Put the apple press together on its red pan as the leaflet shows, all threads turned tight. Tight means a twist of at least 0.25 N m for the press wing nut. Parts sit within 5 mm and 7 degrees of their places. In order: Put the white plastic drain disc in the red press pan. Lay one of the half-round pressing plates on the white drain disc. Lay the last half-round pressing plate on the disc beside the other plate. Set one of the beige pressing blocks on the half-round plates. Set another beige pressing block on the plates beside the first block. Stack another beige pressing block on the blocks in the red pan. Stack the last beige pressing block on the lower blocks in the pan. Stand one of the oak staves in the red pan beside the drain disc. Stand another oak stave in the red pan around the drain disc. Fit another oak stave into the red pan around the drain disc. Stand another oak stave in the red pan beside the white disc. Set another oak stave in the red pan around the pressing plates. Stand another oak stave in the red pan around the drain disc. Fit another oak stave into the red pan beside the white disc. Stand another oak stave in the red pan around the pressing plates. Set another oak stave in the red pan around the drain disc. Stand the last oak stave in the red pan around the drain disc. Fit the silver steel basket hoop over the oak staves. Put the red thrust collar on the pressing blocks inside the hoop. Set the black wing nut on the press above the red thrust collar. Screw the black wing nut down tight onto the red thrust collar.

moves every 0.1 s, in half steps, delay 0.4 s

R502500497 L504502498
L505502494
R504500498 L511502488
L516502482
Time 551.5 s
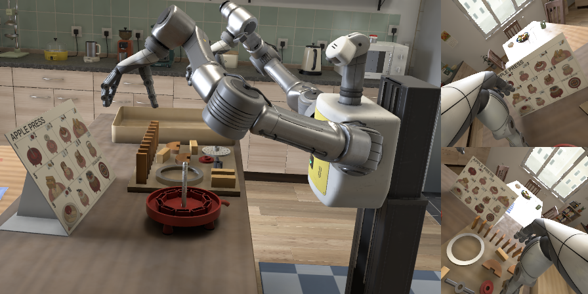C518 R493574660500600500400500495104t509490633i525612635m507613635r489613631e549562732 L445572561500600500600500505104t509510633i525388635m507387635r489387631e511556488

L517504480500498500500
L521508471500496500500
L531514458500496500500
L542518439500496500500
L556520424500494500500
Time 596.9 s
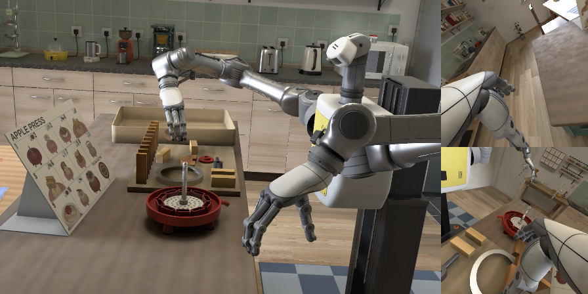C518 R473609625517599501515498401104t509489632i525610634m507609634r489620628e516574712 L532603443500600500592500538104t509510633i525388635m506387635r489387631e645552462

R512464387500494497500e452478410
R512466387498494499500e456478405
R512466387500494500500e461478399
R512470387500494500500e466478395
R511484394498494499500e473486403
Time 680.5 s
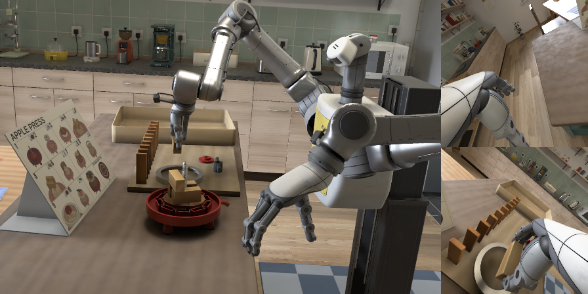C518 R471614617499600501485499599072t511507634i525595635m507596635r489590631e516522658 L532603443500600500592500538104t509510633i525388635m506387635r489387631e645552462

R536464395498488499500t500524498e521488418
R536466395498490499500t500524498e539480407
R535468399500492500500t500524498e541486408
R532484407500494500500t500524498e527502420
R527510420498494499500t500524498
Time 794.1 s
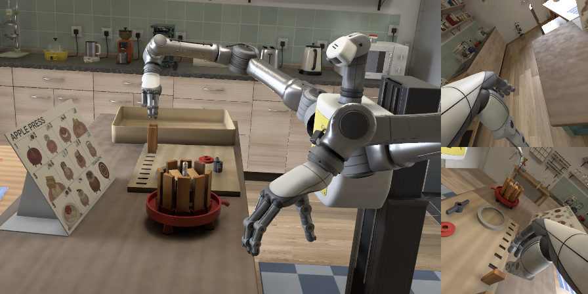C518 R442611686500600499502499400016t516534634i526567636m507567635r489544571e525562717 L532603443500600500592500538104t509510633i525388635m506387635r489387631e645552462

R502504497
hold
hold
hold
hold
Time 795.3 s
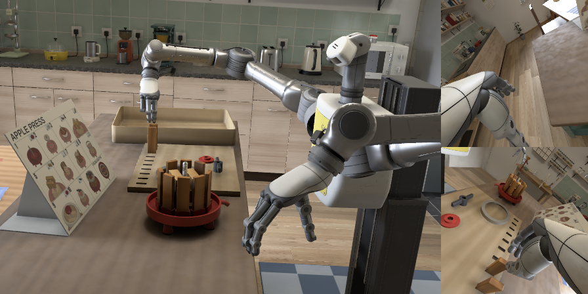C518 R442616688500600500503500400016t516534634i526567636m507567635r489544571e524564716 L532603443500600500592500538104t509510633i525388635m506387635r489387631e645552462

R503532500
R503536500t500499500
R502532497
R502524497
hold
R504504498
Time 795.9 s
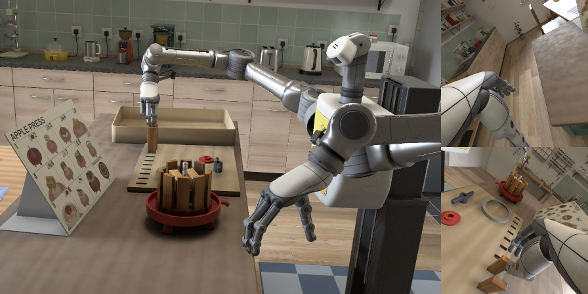C518 R442622688500600500503500400020t516532634i526569636m507569635r489544571e523567717 L532603443500600500592500538104t509510633i525388635m506387635r489387631e645552462

hold
hold
Rt500502500i500497500m500498500
Rt501505500i500494500m500495500
Ri500494500m500495500
Rt501504500i500494500m500495500
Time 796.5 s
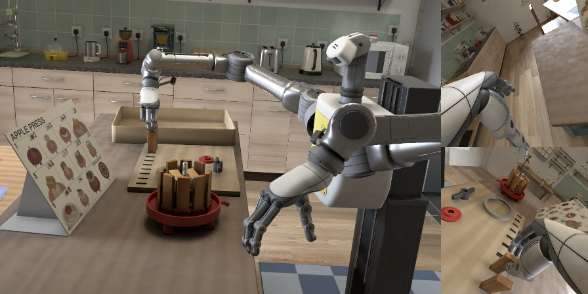C518 R442625688500600500503500400021t516532634i526569636m507569635r489544571e523568718 L532603443500600500592500538104t509510633i525388635m506387635r489387631e645552462

Rt501504500i500494500m500495500
Rt500502500i500493499m500495500
Ri499497499m500499499
Rt501510497i498495498m499497498r500500499
Rt502519493i498493496m499494496r500500497
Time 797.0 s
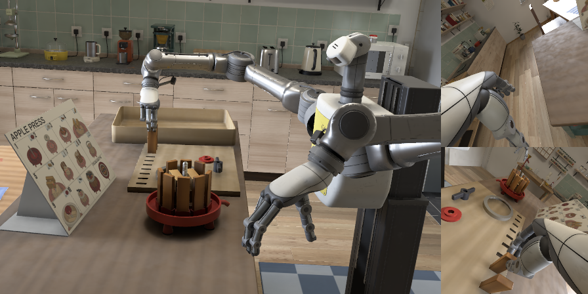C518 R442625688500600500503500400009t516537634i526562636m507562636r489544571e523568718 L532603443500600500592500538104t509510633i525388635m506387635r489387631e645552462

Rt503523491i498489495m499491495
Rt502521492r500500497
Rt502520492i497488496r500500497
R501498498t502520492r500500497
R501488498t502520492r500500497e491490488
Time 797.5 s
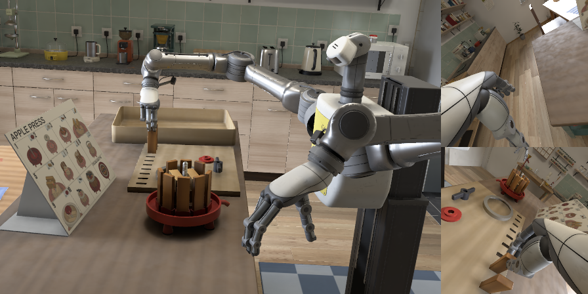C518 R442625688500600500503500400006t517539634i526560635m507561635r489544569e523568718 L532603443500600500592500538104t509510633i525388635m506387635r489387631e645552462

R502474497t502520492m500491496r500501497
R504452495t502520492r500501497
R504438491500498500500t501521492r500501497
R509438472500492500500t501520493r500501498
R512446447500486500500t501520493
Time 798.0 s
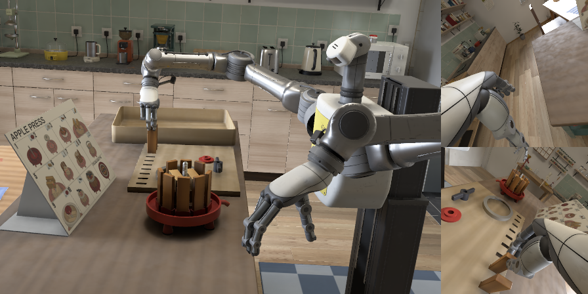C518 R441623688500600500503500400006t517539634i526560636m507561635r489544564e523567717 L532603443500600500592500538104t509510633i525388635m506387635r489387631e645552462

R517456420501478498500t501520492r500502499e481472469
R520460403501472498500t501521492
R521464391500470500500t501520492
R521466388500470500500t501520492
R522468389498468499500t501520492e464482448
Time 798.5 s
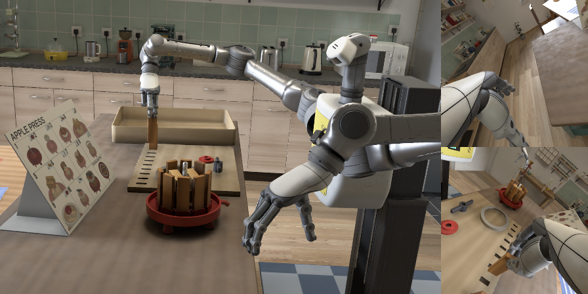C518 R443608679500600500512500401006t517539634i526560636m508561635r489546561e522561714 L532603443500600500592500538104t509510633i525388635m506387635r489387631e645552462

R523468388498468499500t501520492e461480441
R523466385498468499500t501520493e460480436
R523466385498468499500t501520493e458484432
R522466387498468499500t501520492e459484425
R523468388500468500500t501520492e460486420
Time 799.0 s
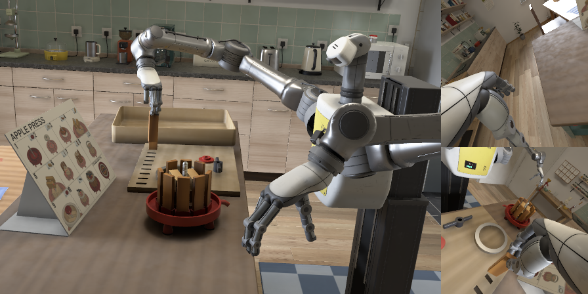C518 R448600654500600500537500407005t517539634i526560636m508561635r489547560e517557706 L532603443500600500592500538104t509510633i525388635m506387635r489387631e645552462

R523468388500470500500t501520492e460486413
R523466388498470499500t501520492e463486405
R523466385498468499500t501520493e466486395
R522468387500468500500t501520493e471486389
R522468387500468500500t501520493e476488381
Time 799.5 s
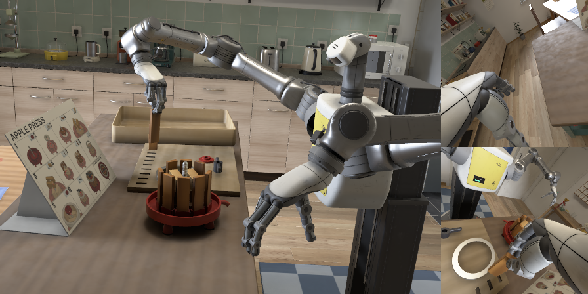C518 R454590622501600500563500423005t517539634i526560636m508561635r489547560e506551686 L532603443500600500592500538104t509510633i525388635m506387635r489387631e646552462

R523468388498470499500t501520492e483490375
R524468386498470499500t501520492e490490366
R525472389499468502500t501520492e499492357
R523488398499470502500t501520492e504500361
R519506410500474500500t501520493e516502367
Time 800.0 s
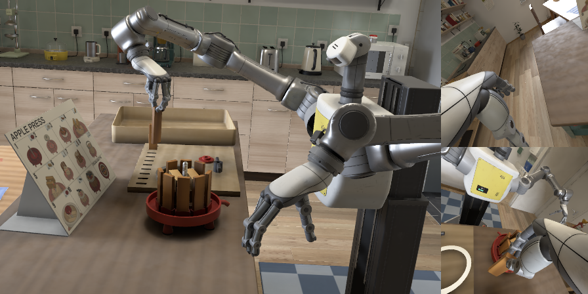C518 R459581593502600499583498444006t517539634i526560636m508561635r489547560e499548658 L532603443500600500592500538104t509510633i525388635m506387635r489387631e646552462

R515530429500478500500t501520493e513510392
R514550448502482501500t501520493e506522425
R510556470500488500500t501520492e500528463
R507548488499494502500t500520492
R504536498499496502500t500520492
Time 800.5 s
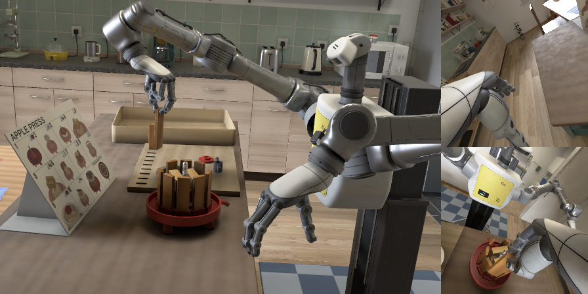C518 R463580568503600499594497466006t517539634i526560636m508561635r489547560e500548628 L532603442500600500592500538104t509510633i525388635m506387635r489387631e646552462

R503528502t500520493
R504532501t500520493
R504542501t500520493
R505542504t500520492
R503532502t500520492
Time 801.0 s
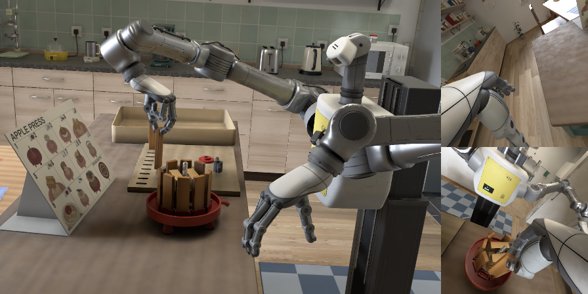C518 R464591563502600500596498472005t517539634i526560636m508561635r489547560e499553625 L532603443500600500592500538104t509510633i525388635m506387635r489387631e646552462

R503516502t500520492
R504506501t500520493
Rt500520493
Rt500520493
Rt500520493
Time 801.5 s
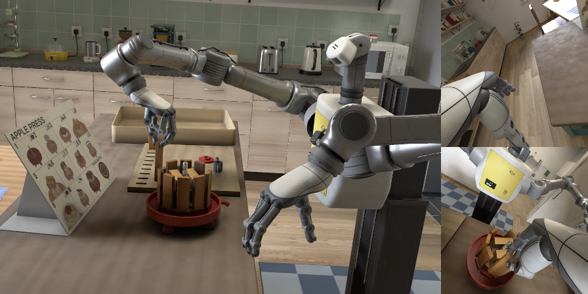C518 R464599563502600500596498472005t517539634i526560636m508561635r489547560e497557628 L532603442500600500592500538104t509510633i525388635m506387635r489387631e646552462

Rt500520492
R504502505t500520492
Rt500520492
R504502505t500520493
Rt500520493
Rt500520493
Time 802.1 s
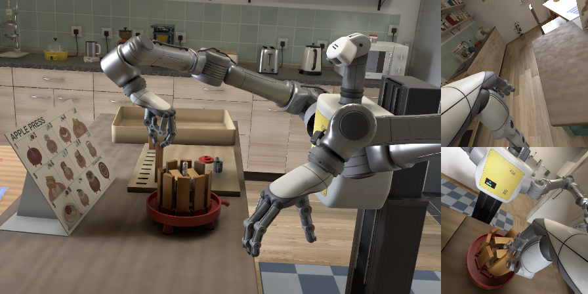C518 R464599563502600500596498472005t517539634i526560636m508561635r489547560e496557628 L532603442500600500592500538104t509510633i525388635m506387635r489387631e646552462

Rt500520493
R504506501t500520493
R507514500t500520492m498491496e502500494
R510524500501500498500t500520492
R513532500t500520492
R513536500t500520493m500492497
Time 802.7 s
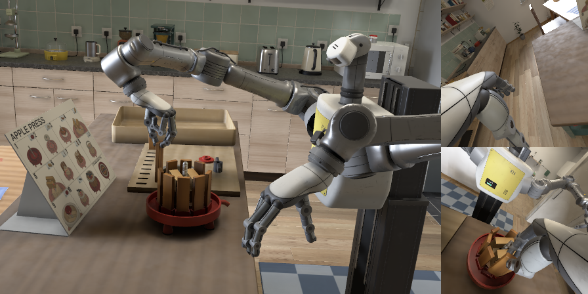C518 R464599564502600500596498472006t517539634i526560636m508561635r489547560e496557629 L532603442500600500592500538104t509510633i525388635m506387635r489387631e646552462

R509534502500502500500t499520493
R506526502t499520492
R504520501t499520493
R503516500t499520493
R502514501t499520493m499491496
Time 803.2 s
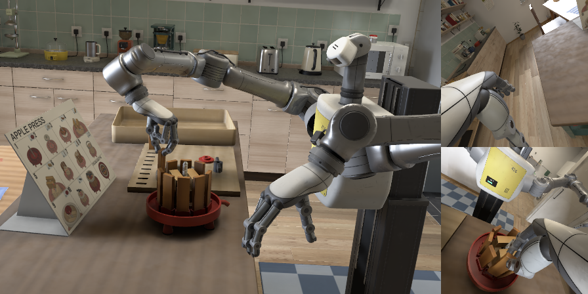C518 R466606563503600500596497472006t517539634i526560636m506561635r489547560e495560631 L532603442500600500592500538104t509510633i525388635m506387635r489387631e646552462

R502516501t499520493
R503522502t499520493e498506493
R503524502t499520492m500492496e498506493
R503522502t499520492e498508496
R504516501t499520492e499508494
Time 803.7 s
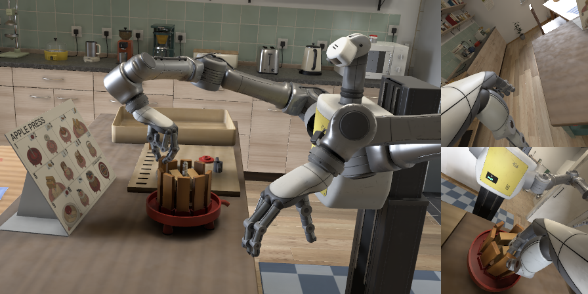C518 R466611563503600500596497471006t517539634i526560636m506561635r489547560e494562632 L532603442500600500592500538104t509510633i525388635m506387635r489387631e646552462

Rt499520492
Rt498520492
Rt498520492
Rt498520493i498489496
Rt499510497i499494498m500496498
